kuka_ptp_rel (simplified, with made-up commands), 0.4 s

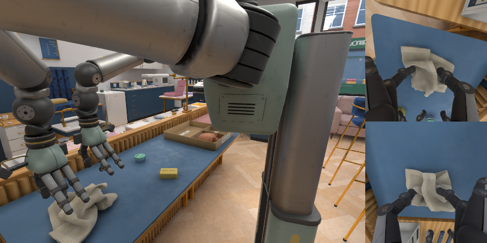R joints 101 -7 -114 76 -67 16 4, 521 92 122, 1 1 -100, -99 15 -1, 44, tips 0 -32 145, 23 101 131, 0 29 146, -23 101 131. L joints 106 44 -120 106 -69 5 -38, 511 258 122, 1 2 -100, 99 -16 0, 44, tips 0 32 145, 23 -103 129, 0 -30 146, -23 -99 133. Torso joints 818. Base. Camera 73 550 437, 26 -93 -27, -96 -27 0

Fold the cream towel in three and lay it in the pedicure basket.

R: PTP_REL {A1 -4.27, A2 -1.17, A3 -1.55, A4 -4.05, A5 1.02, A6 -2.10, A7 3.03}
R: GRIP(43.3)
L: PTP_REL {A1 -4.22, A2 -1.29, A3 -0.89, A4 -3.35, A5 3.01, A6 -2.41, A7 -1.71}
L: GRIP(43.9)
